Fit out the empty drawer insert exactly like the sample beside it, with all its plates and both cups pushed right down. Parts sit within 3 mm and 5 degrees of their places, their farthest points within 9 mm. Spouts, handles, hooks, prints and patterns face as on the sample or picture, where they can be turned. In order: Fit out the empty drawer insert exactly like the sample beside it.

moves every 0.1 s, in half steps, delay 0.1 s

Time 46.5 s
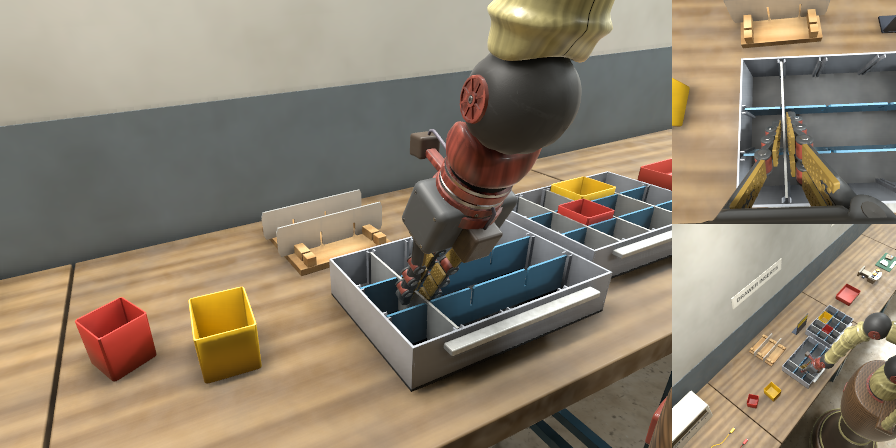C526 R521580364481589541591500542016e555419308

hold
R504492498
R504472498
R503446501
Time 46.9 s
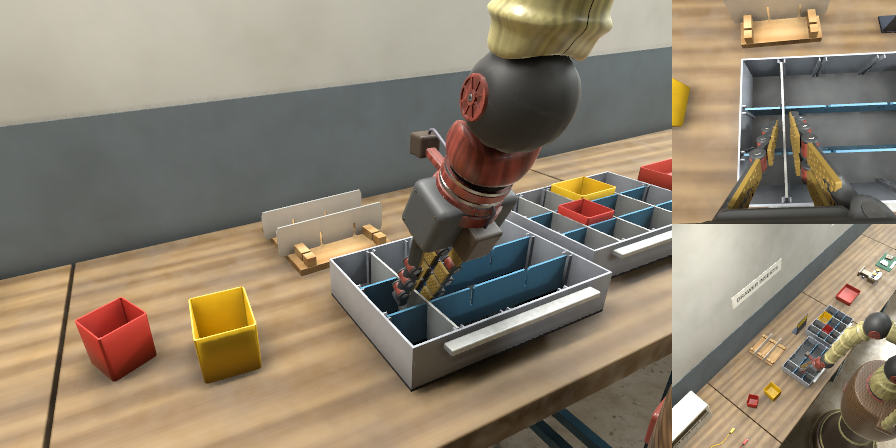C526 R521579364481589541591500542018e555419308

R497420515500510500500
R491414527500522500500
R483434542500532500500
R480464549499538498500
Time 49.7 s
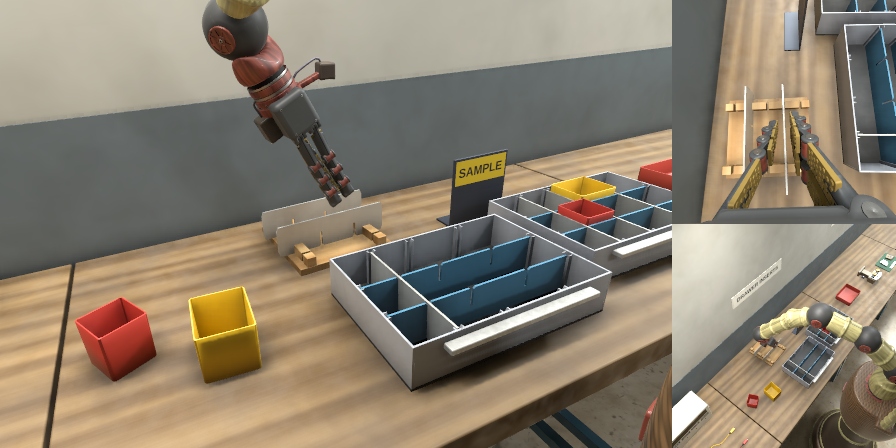C526 R496566419541589521546500411018e516428349

hold
hold
R503498501
R501498502
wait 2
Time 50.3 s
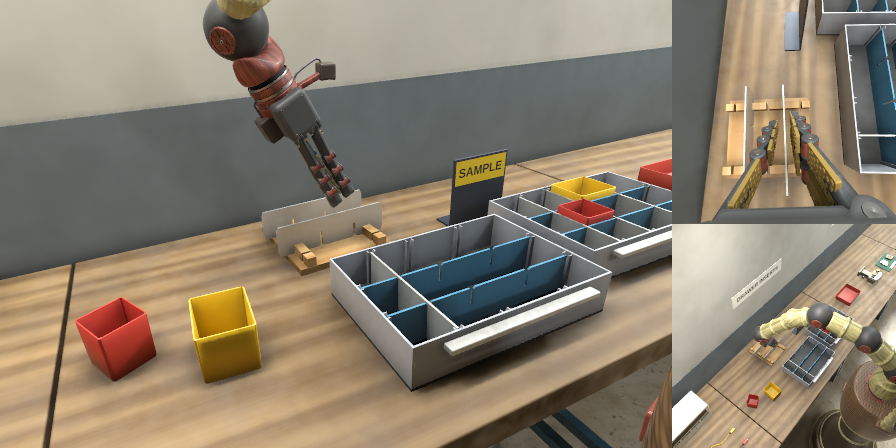C526 R496566420541589521546500411018e516428349

hold
R504516498498500501500
R504534498
R504544498
R501538502
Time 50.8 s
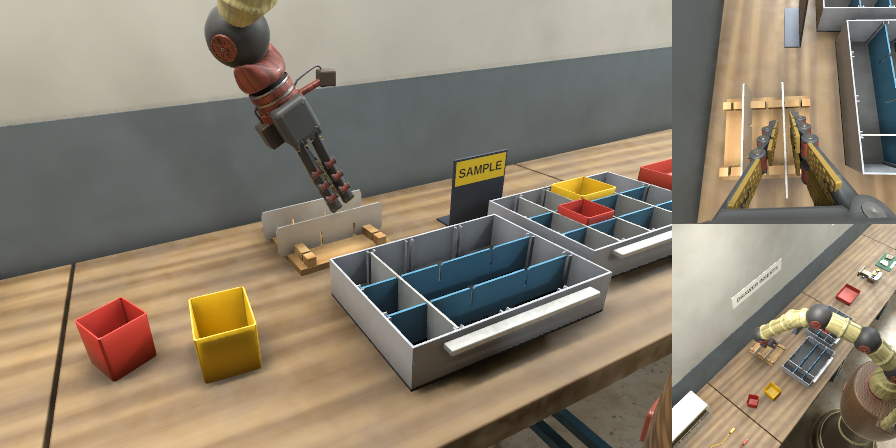C526 R496570419540589520546499411018e516431350

R502528499
R504518498
hold
R504500498
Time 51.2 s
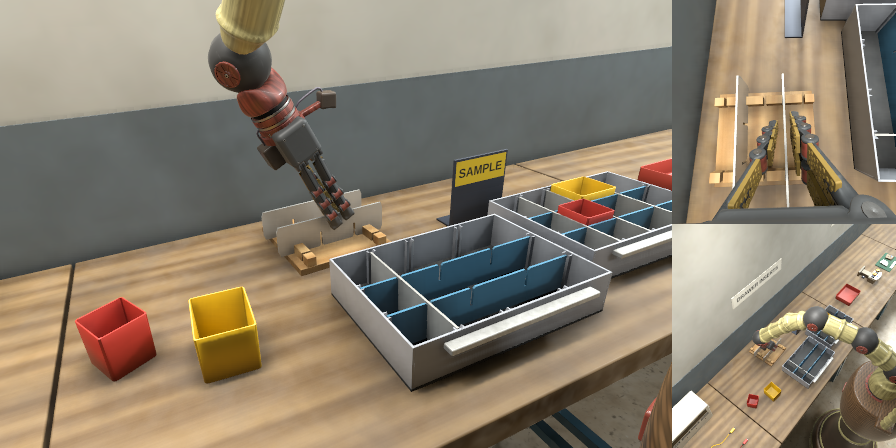C526 R496577420540589521546500411018e514436352

hold
hold
R502496499500500500482
hold
hold
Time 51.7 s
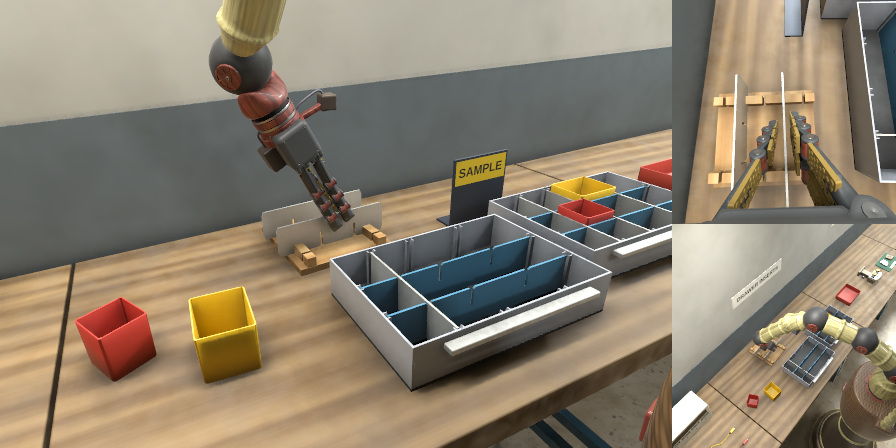C526 R496577420540589521546500411018e514436352

hold
hold
hold
hold
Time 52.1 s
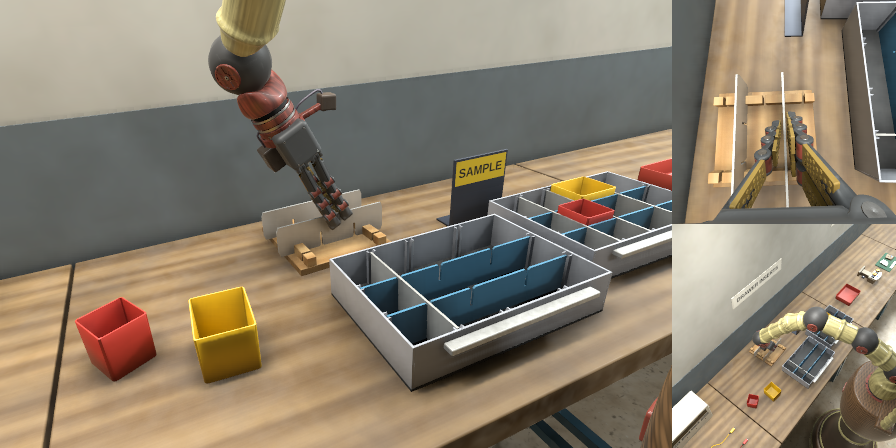C526 R496577420540589521546500411003e514436352

hold
hold
hold
R504482500
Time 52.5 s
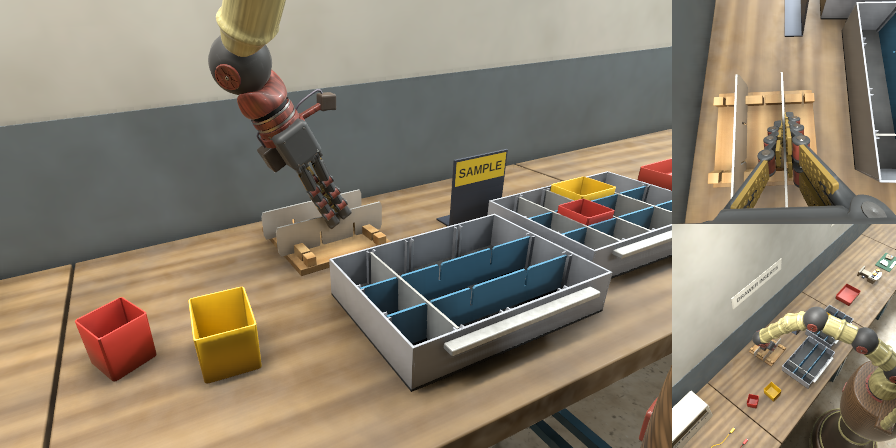C526 R496577420540589521546500411002e514436352

R504458500
R507428496500504500500
R515406490498510501500
R528412481500520500500
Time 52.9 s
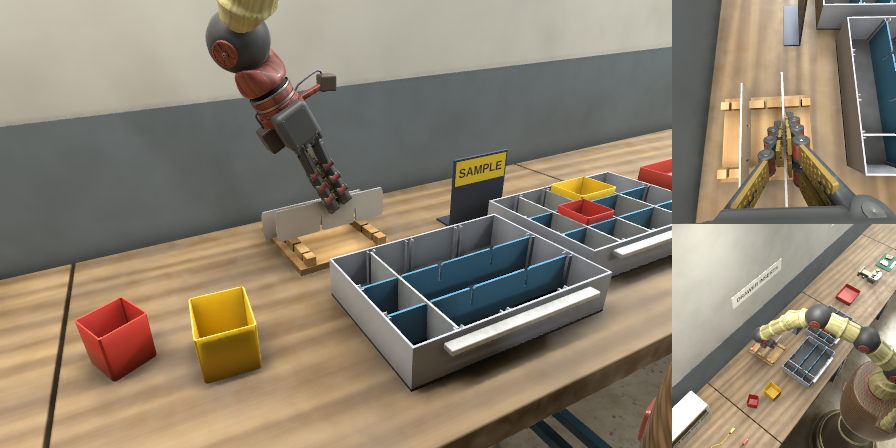C526 R497568419541589520545500411002e516431350

R543440474500532500500
R553474468499538498500
R555490467497540499500
R555496467497542499500
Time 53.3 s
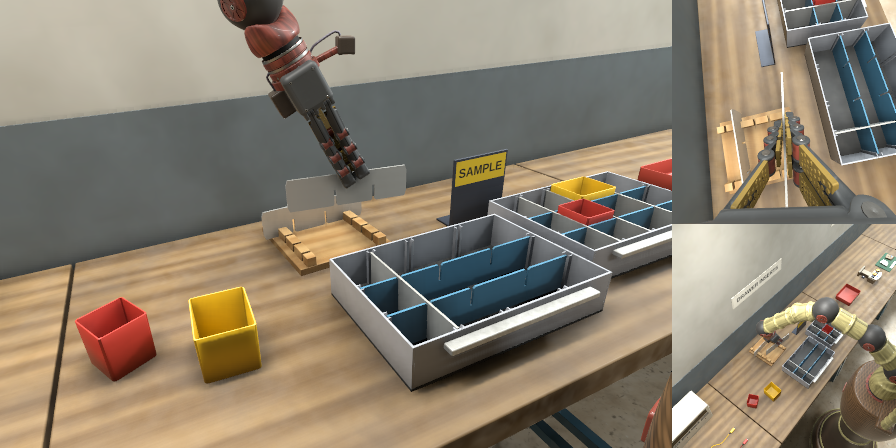C526 R506557413544589509521500402002e522420349

R554496465500542500500
R556496464500540500500
R554496465500540500500
R552496466500540500500
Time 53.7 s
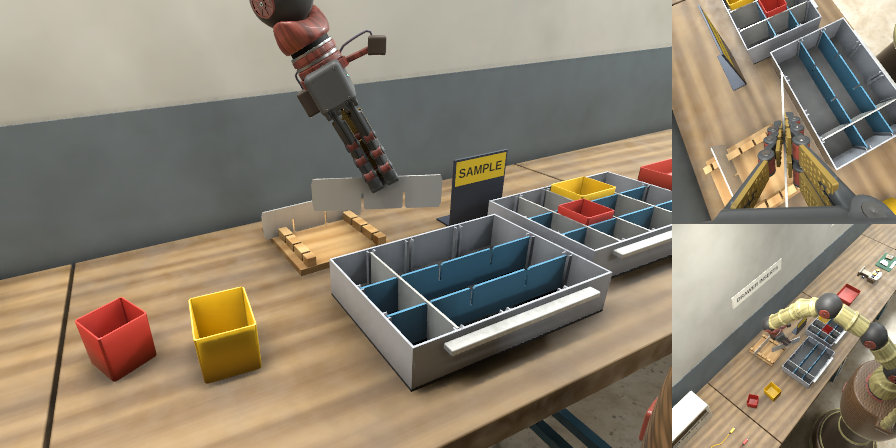C526 R517557406545589496492500400002e527418350

R552498466500540500500
R554498465498540501500
R555496467498542501500
R555496467499540498500
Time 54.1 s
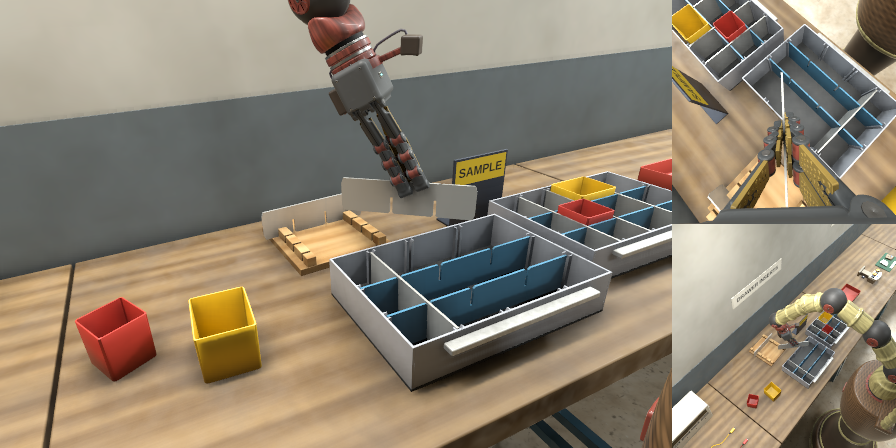C526 R527557400541589483464499407002e534415352

R554496465499540498500
R551496465500540500500
R551496465500540500500
R552498466500540500500
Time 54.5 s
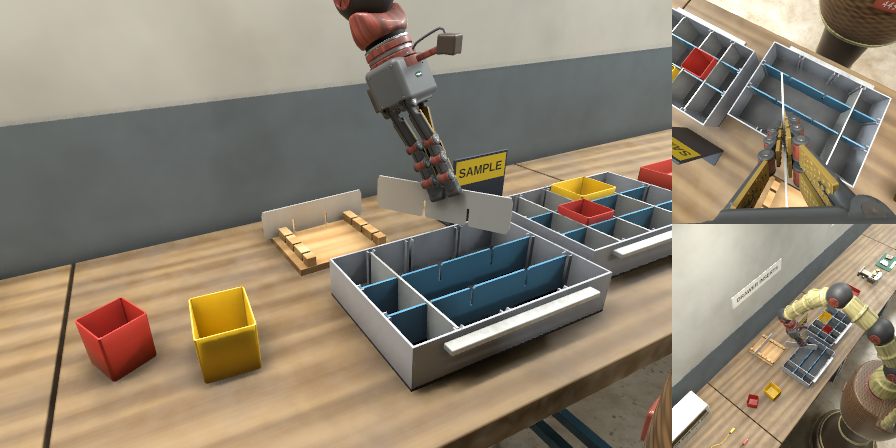C526 R537557394536589474442500419002e540413353

R551496467500540500500
R550498465498540501500
R551498467500540500500
R549504468499538498500
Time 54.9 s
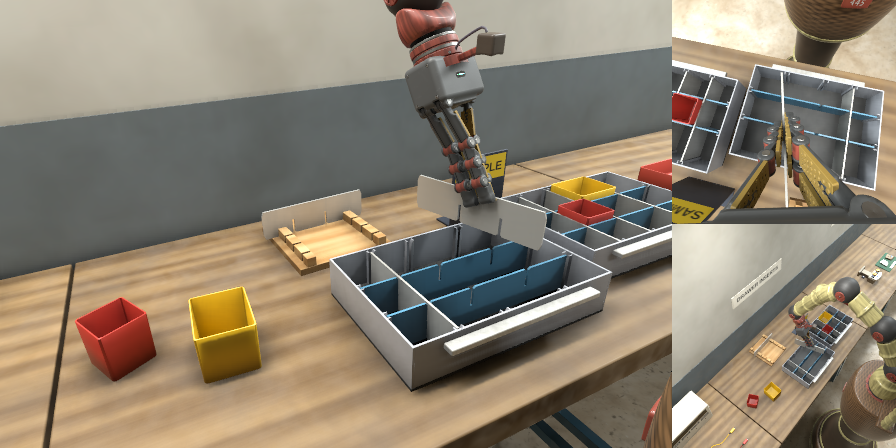C526 R547557387527589464421499438002e549410355

R542510472499532498500
R531518477500524500500
R520522485500514500500
R509516491500508500500
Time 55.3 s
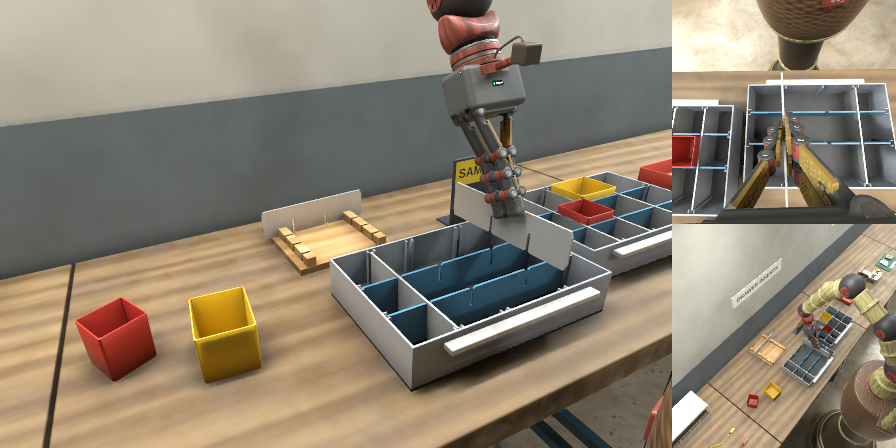C526 R555560382519589459410499456002e557409357

hold
R499498498
hold
hold
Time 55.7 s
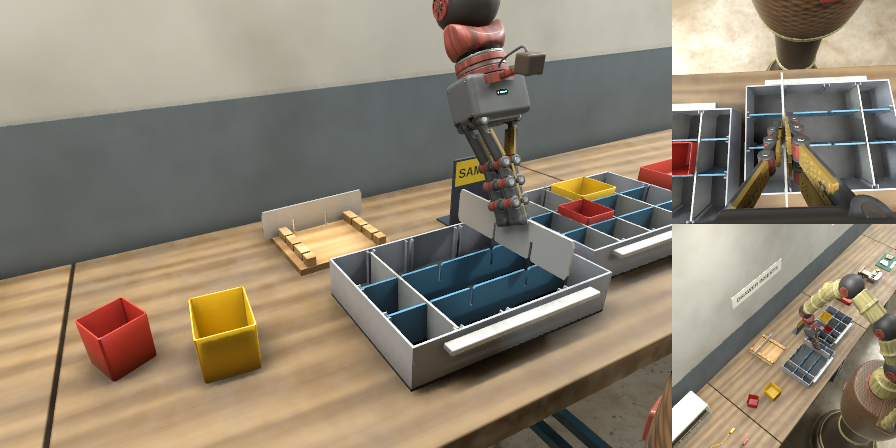C526 R555563382519589458409500458002e558411358

hold
hold
R498496496
hold
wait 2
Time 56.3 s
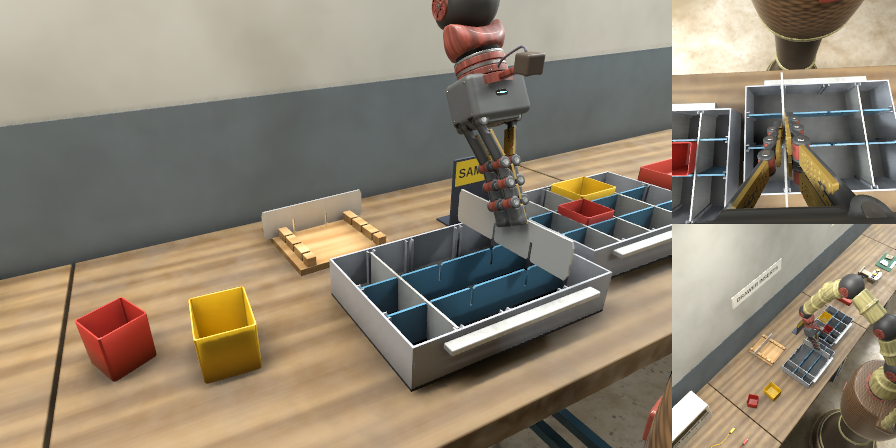C526 R555562382519589458409500458002e558411358

R501500497
R500504496
R500510496
R499512498
R501518497
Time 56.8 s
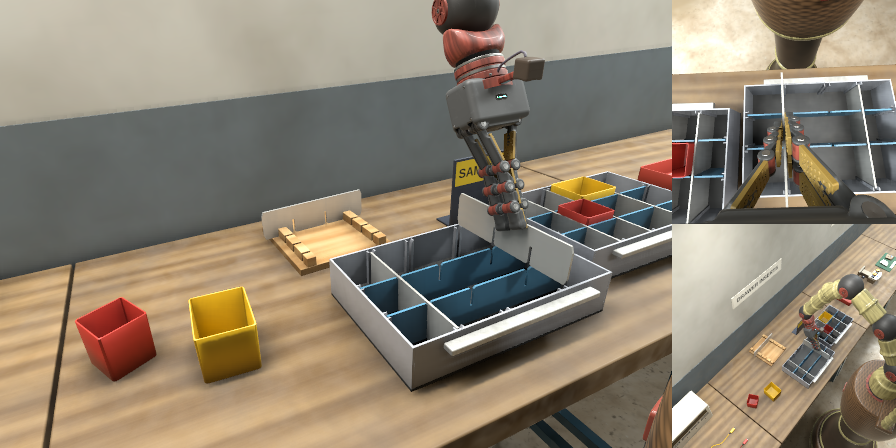C526 R555564381519589458409500458002e557412358

R501522497
R500532496
R500540496
R500546496
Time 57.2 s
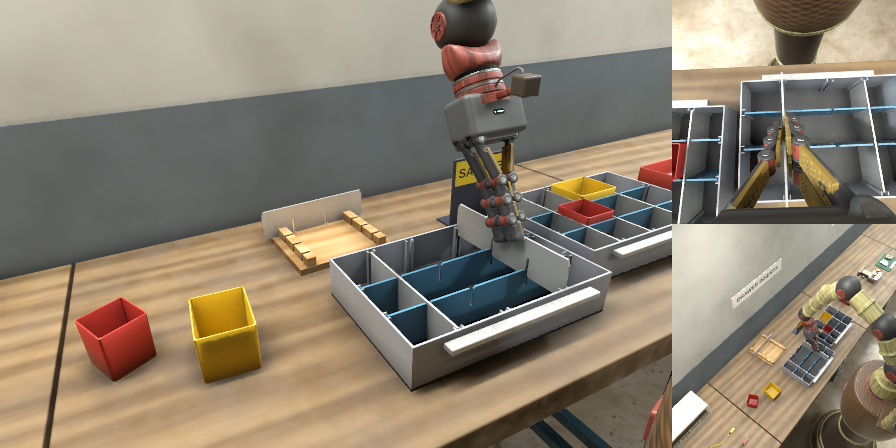C526 R555569382519589458409500458002e557415360

R501544497
R501534497
R500522496
R500510496
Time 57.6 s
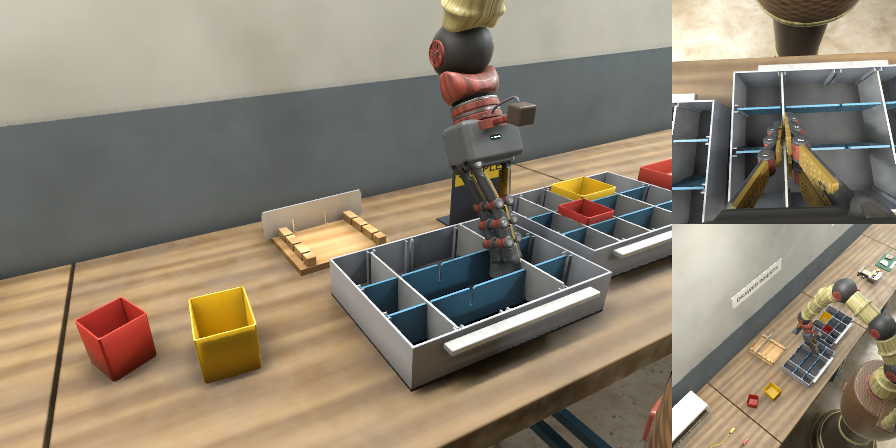C526 R555577382519589458409500458002e556422364

Re491510514
hold
hold
R501498497
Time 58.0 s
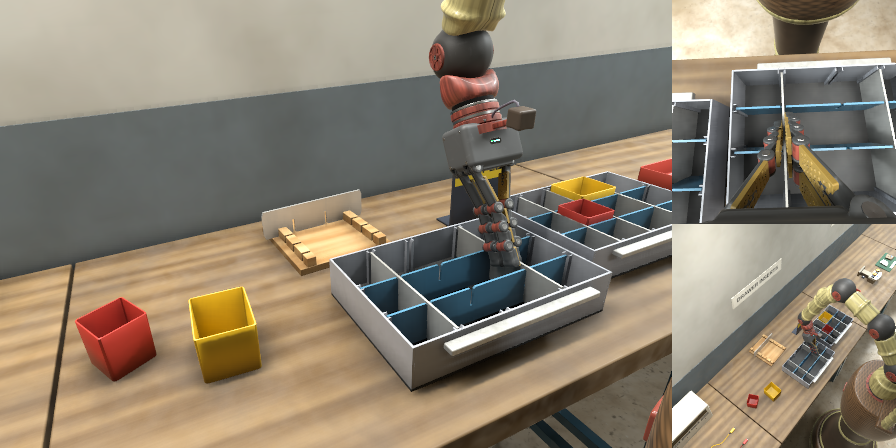C526 R555578382519589458409500458002e555422365

R501494497
hold
hold
R500506496
R502518495
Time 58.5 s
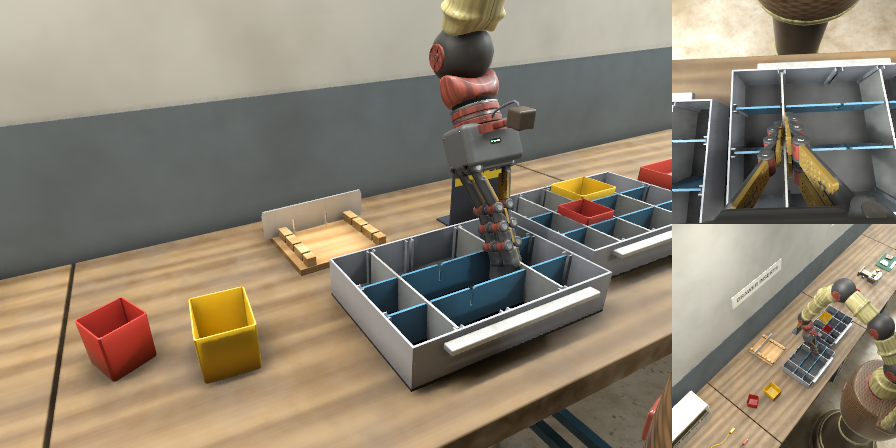C526 R555578382519589458409499458002e555422365

R502518495
hold
R502510495
R500504496
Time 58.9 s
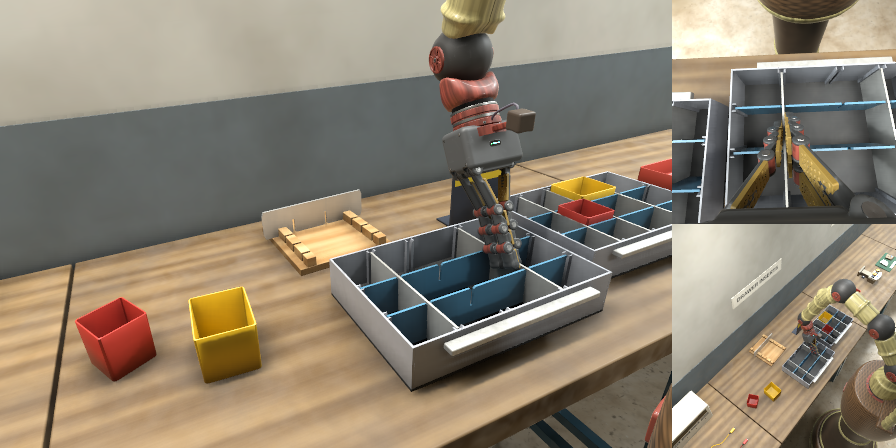C526 R555579382519589458409500458002e555424365

hold
hold
R501504497500500500512
hold
hold
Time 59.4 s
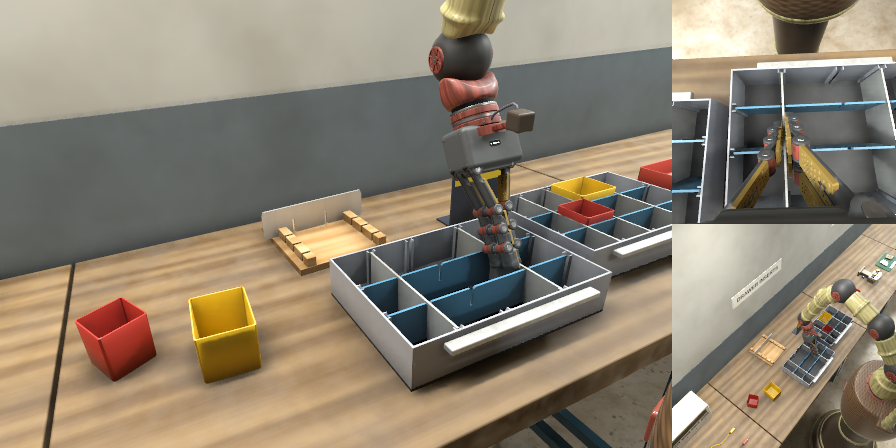C526 R555579382519589458409500458002e555423365

hold
R502502495
hold
hold
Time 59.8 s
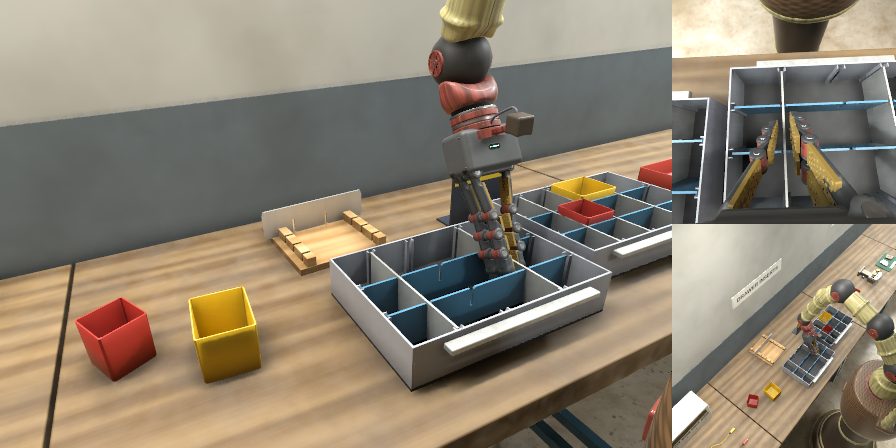C526 R555580382519589458409500458018e555424365

hold
R499482498
R499458498
R489432505502506499500
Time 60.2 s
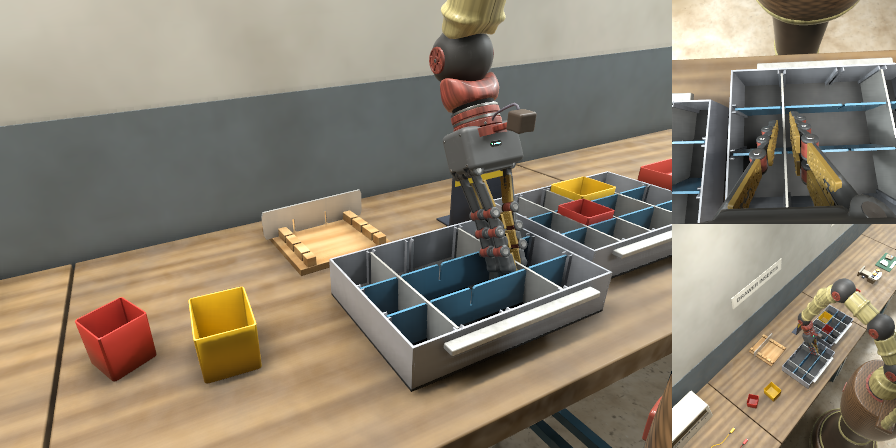C526 R555578381519589458409500458018e555423365

R475414517500516500500
R459422530500526500500
R446448539498534501500
R435476545498540501500
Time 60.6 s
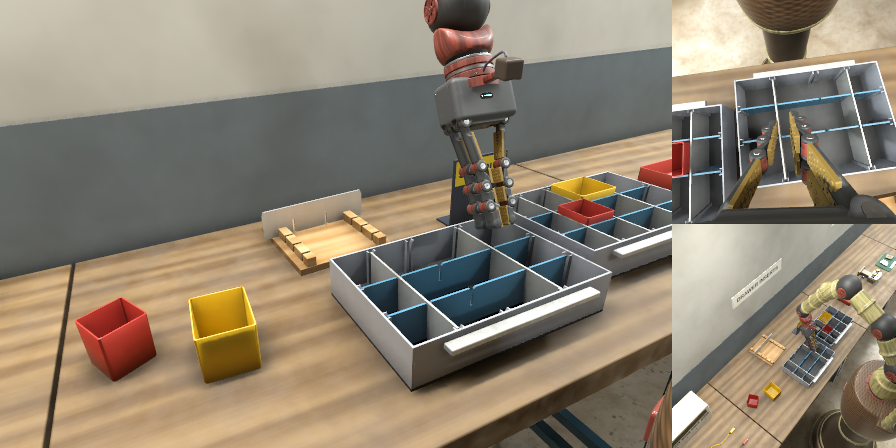C526 R549563386514589457405500470018e556414360

R433490548498542501500
R434496547500542500500
R436496546500542500500
R437496544500540500500
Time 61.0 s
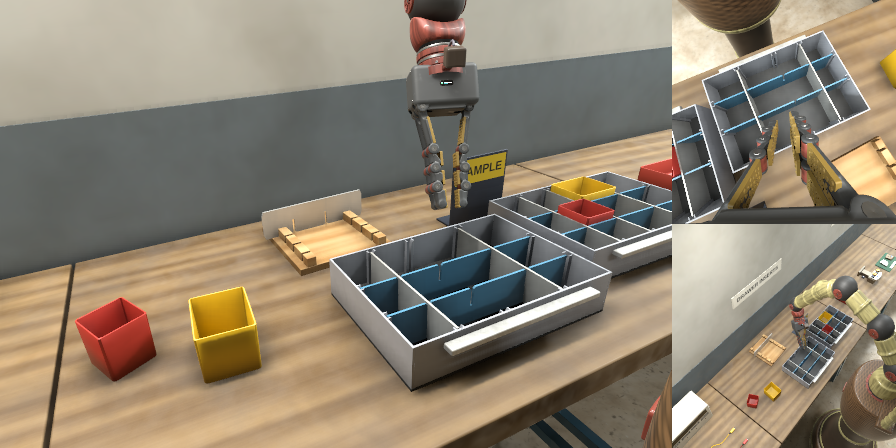C526 R536561396501589454400501499018e555417363

R435496545501540502500
R435498545501542502500
R436500546501542502500
R434498547501542502500
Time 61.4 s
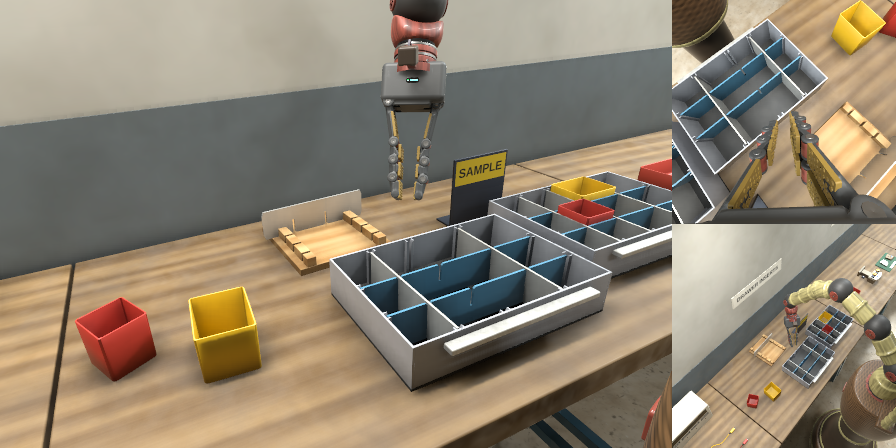C526 R522561406488589456404501527018e553423366

R436498546501542502500
R436496546501542502500
R436496546503542501500
R436496546503542501500
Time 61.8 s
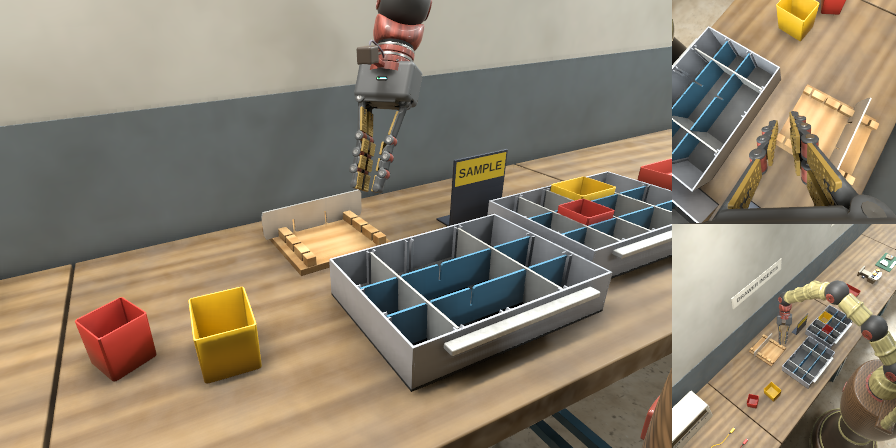C526 R507561417475589462418501557018e550428369

R436498546500540500500
R436498546500540500500
R434502547501542502500
R440504545503540501500
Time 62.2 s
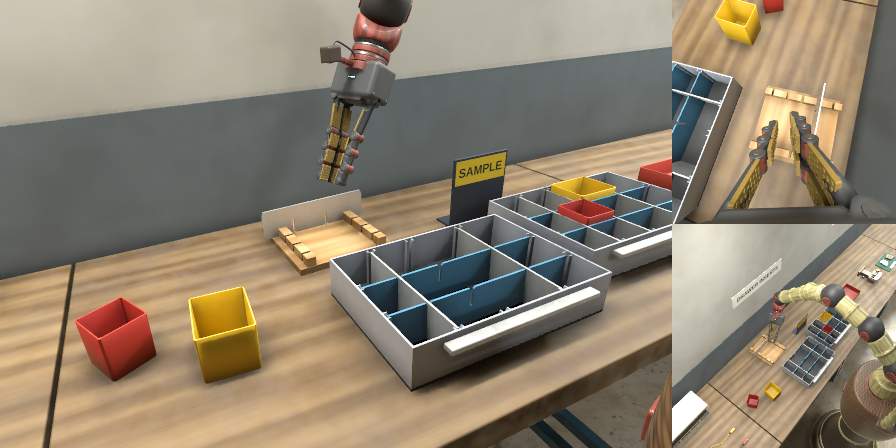C526 R494561427465589470437501578018e547433370

R449510537503534501500
R461516529503526501500
R477520516501516502500
R488516508501510502500
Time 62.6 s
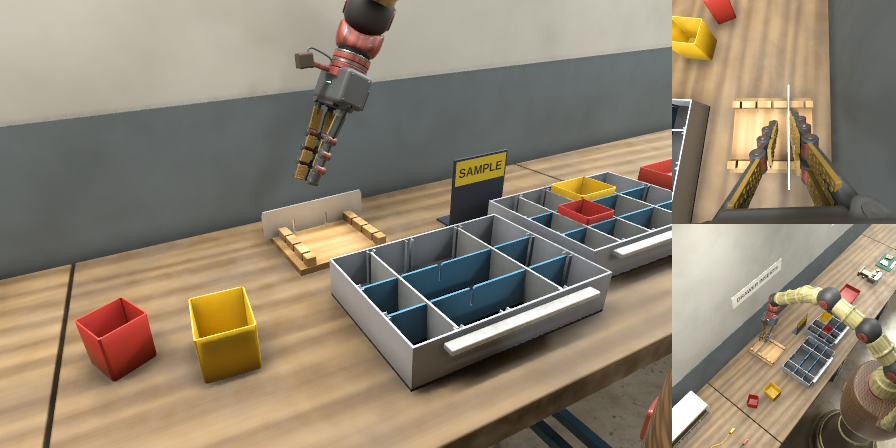C526 R486564434461589477452501588018e544437371

hold
hold
hold
hold
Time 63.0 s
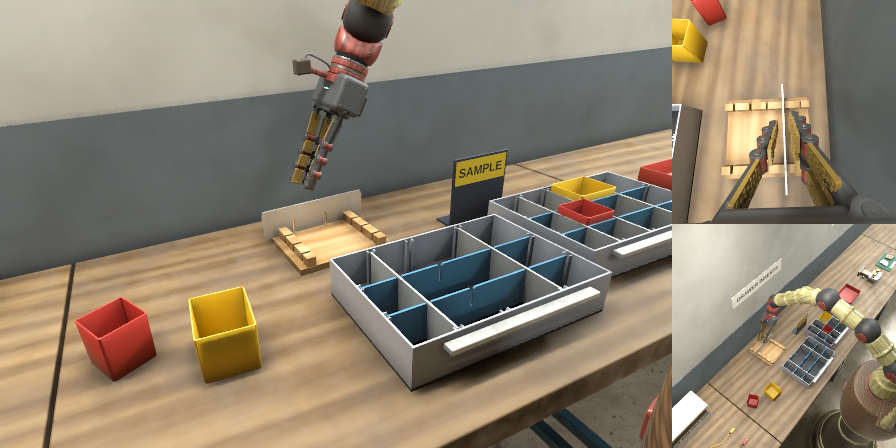C526 R485566434460589479454500589018e544439371

R501518497
R501536497
R502546495
R501538497502500499500
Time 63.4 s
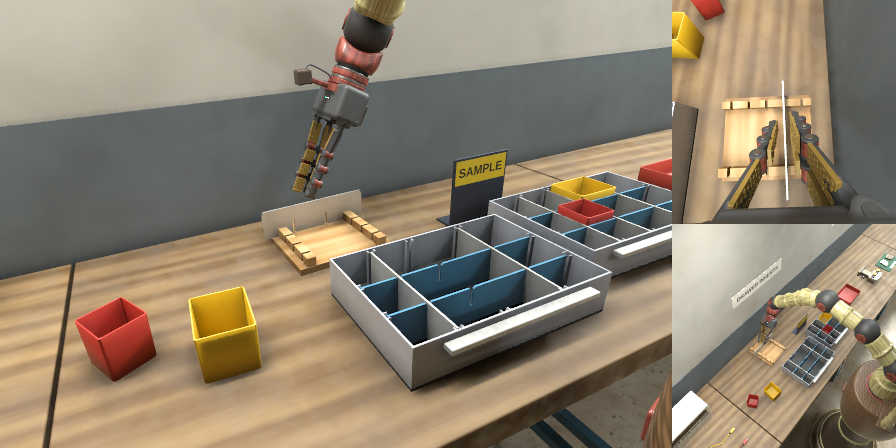C526 R485571434460589479454501589018e543442372

R501526497
R500516496
R501504497
R501500497
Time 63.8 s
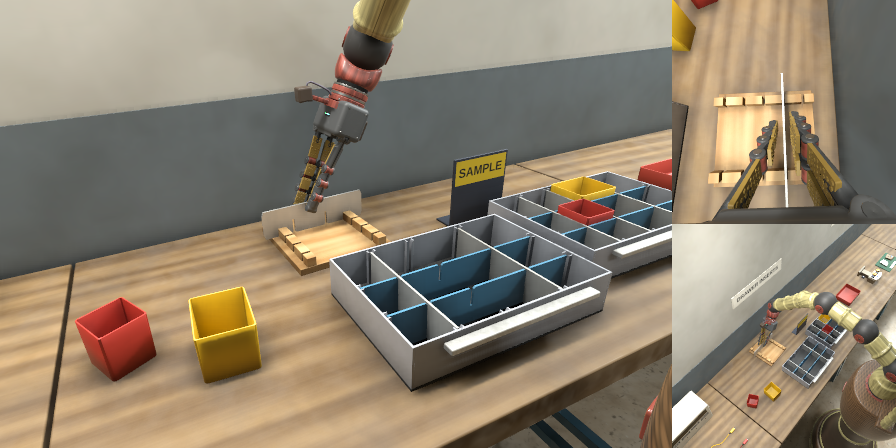C526 R485577434460589479454500589018e543446373

hold
hold
R501496497500500500482
hold
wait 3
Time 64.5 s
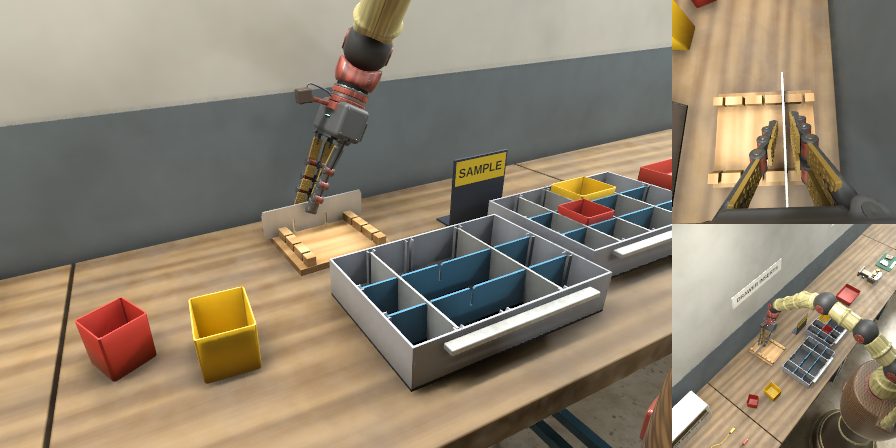C526 R485577434460589479454500589018e543447373

hold
hold
hold
hold
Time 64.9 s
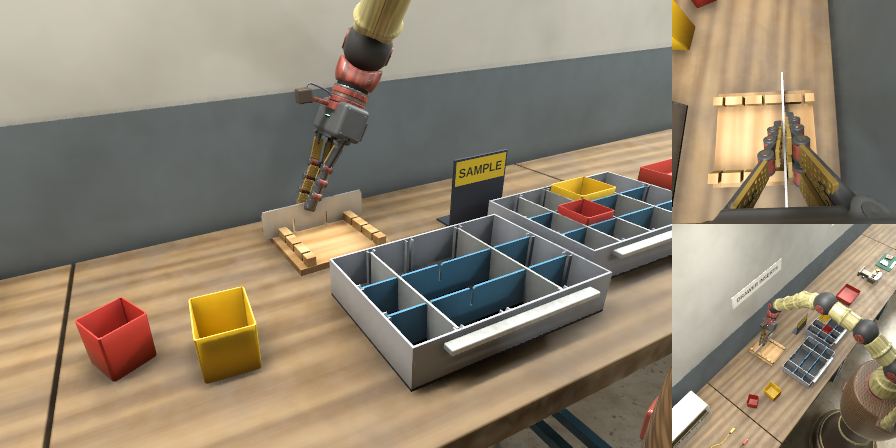C526 R485577434460589479454500589003e543447373

hold
R501492497
R501470497
R501444497500498500500
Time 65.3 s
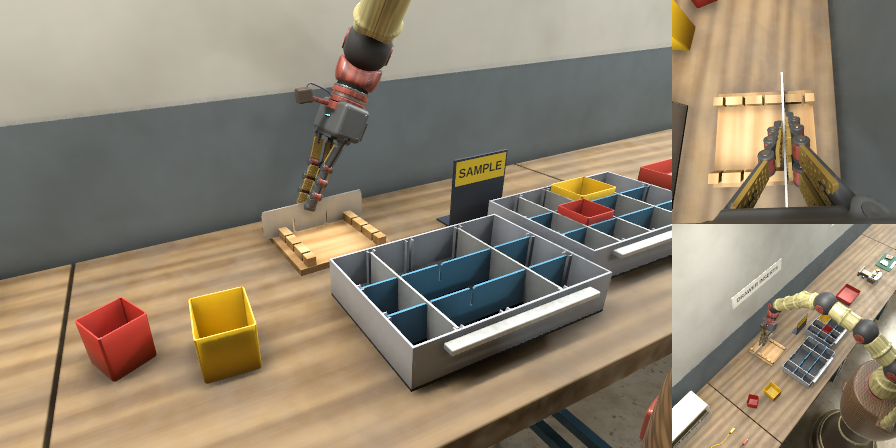C526 R485577434460589479454500589002e543446373

R506416490500494500500
R514406479500488500500
R526422464500478500500
R538452451500466500500
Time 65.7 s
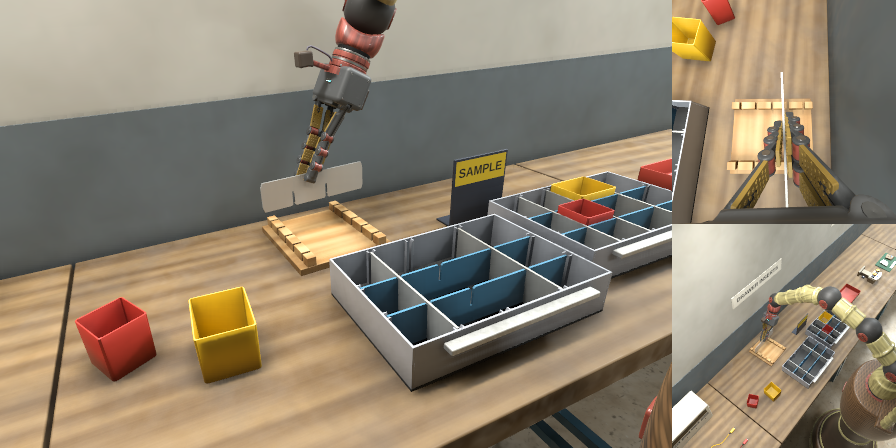C526 R487561432461589478449499586002e544435370

R542482442497462499500
R543492444497460499500
R544498441497460499500
R544498441500460500500
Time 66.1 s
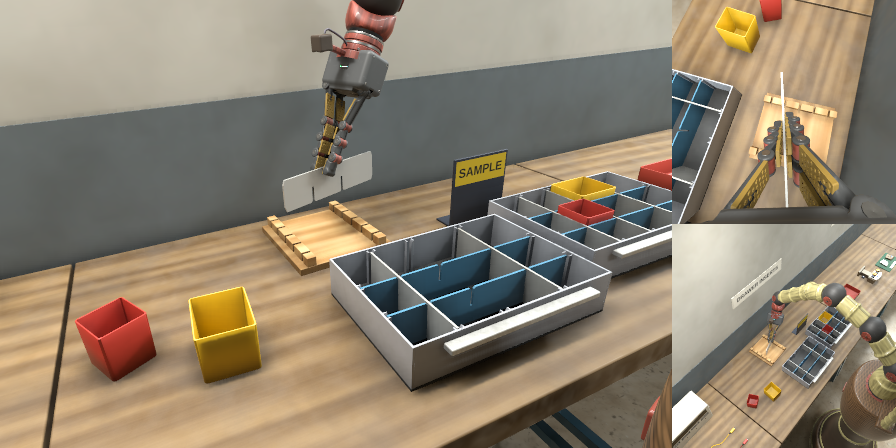C526 R496557420469589467426500568002e547427367

R544498441500460500500
R543498440499460498500
R544498441499462498500
R541496443500462500500
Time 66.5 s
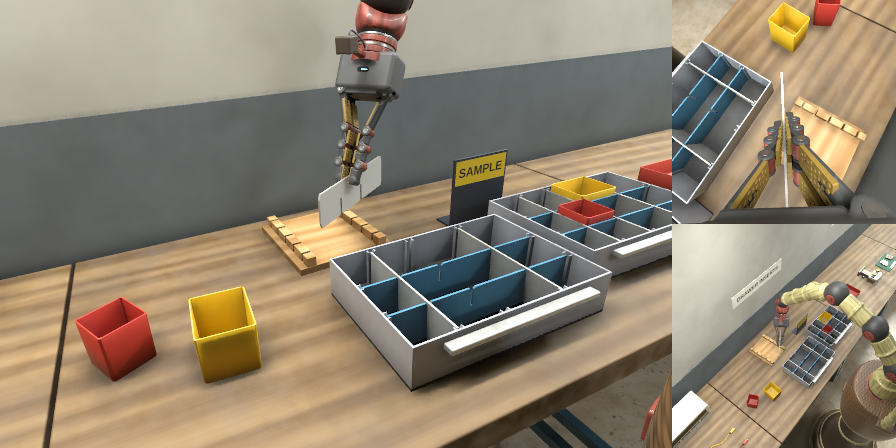C526 R504557410478589460412500548002e547424365

R543496444500460500500
R542498442499460498500
R543498444499462498500
R543496444499462498500
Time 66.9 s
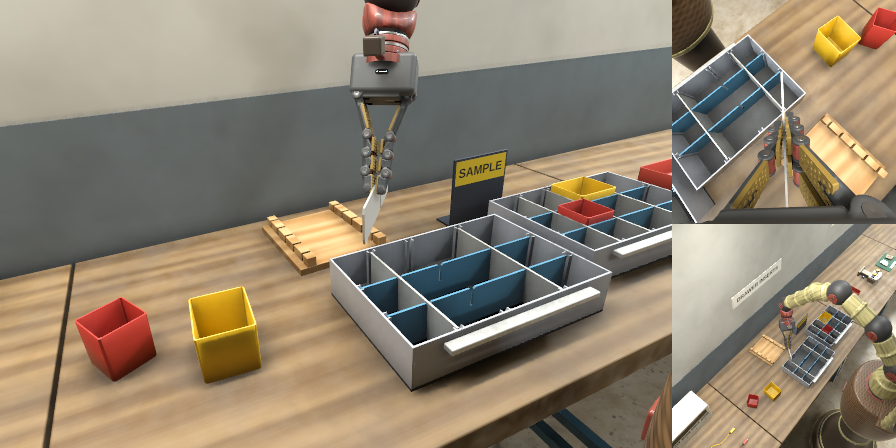C526 R513557399489589456403500523002e547419362

R545496443499460498500
R543496444500460500500
R543498444500462500500
R543498444499462498500
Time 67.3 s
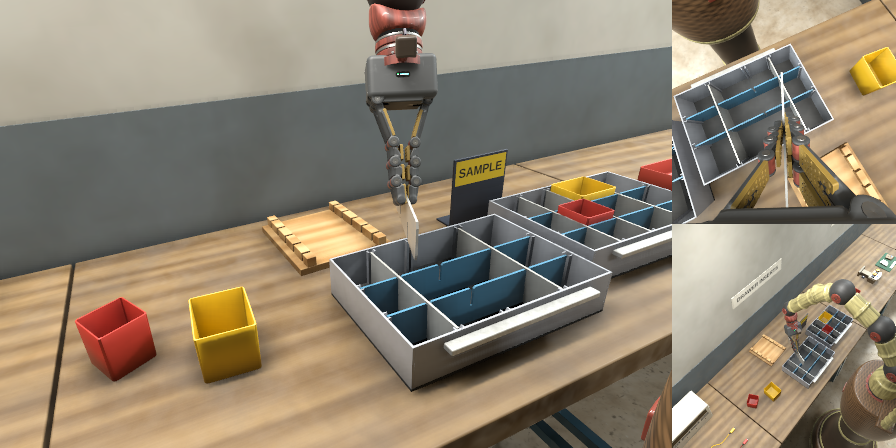C526 R522557388502589455400499495002e547414357

R543498444499462498500
R542500447500462500500
R538508451500466500500
R532514461500472500500
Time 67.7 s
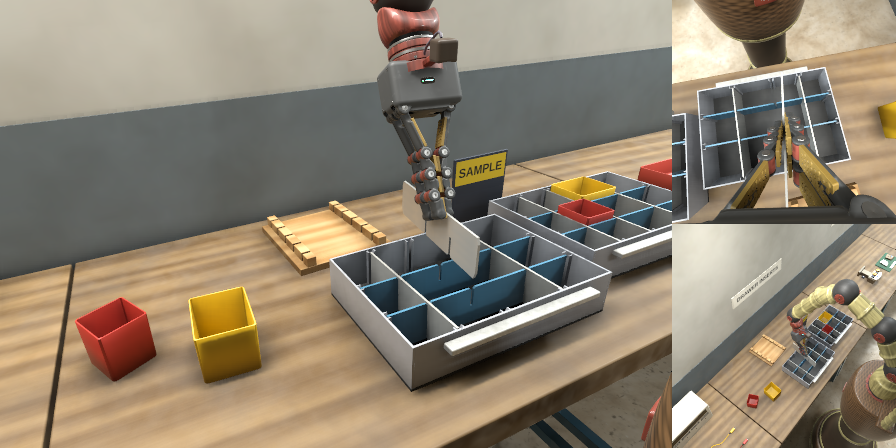C526 R531558377513589457405499469002e547410352

R522520473499482498500
R512520485499490498500
R504512494
hold
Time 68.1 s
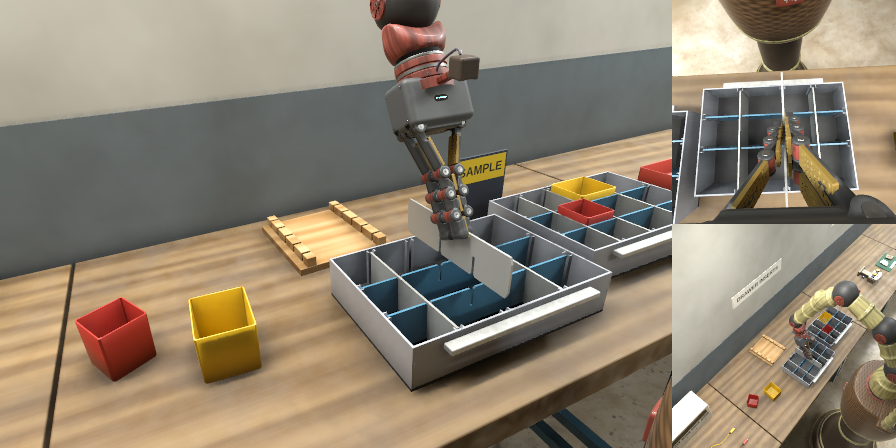C526 R534562372519589458409500458002e545411352

R502496499
hold
hold
hold
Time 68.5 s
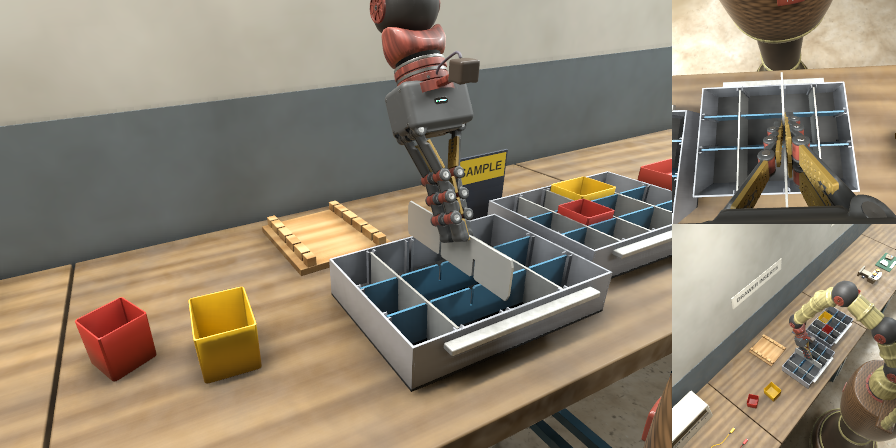C526 R535562372519589459409500458002e545411352

R501502497
R503506496501500502500
R504510495
R504512498
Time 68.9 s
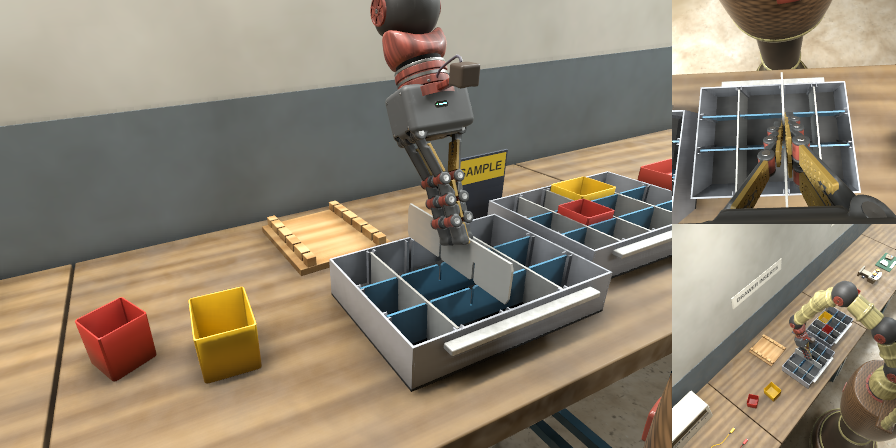C526 R535564372519589459409500458002e545411352

R504518498
R502522499
R501532497
R501538497
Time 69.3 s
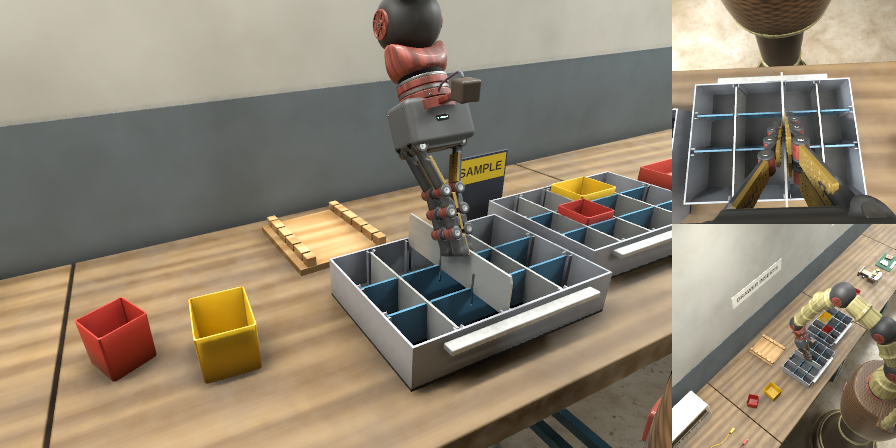C526 R535569372518589459409499458002e544415354

R502542499
R502538499
R503530496
R501516497
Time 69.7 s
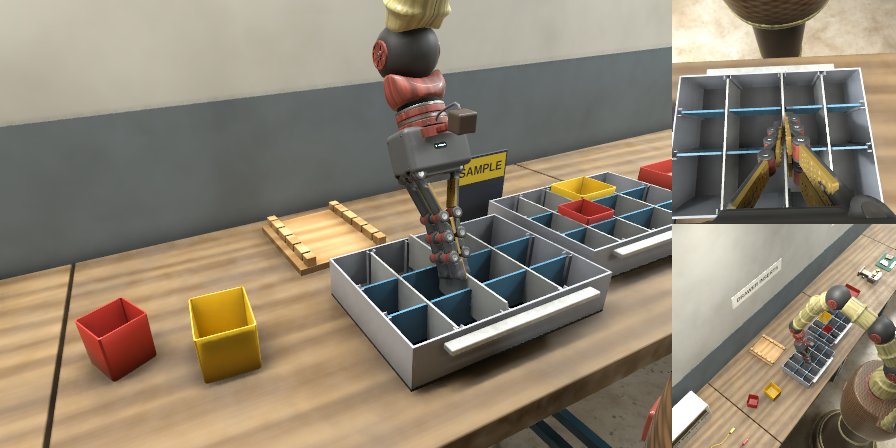C526 R535577372519589459409499458002e543420357

R501504497
hold
R502498499
hold
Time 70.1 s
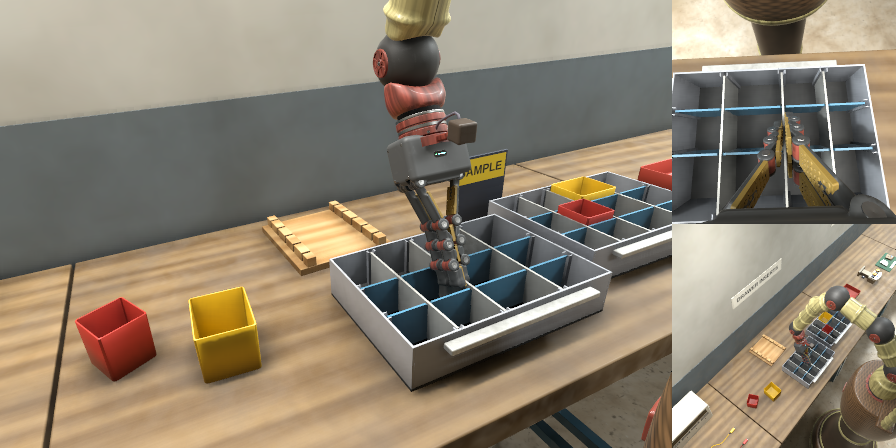C526 R535578372518589459409500458002e542422358

hold
hold
R501506497
R503514496
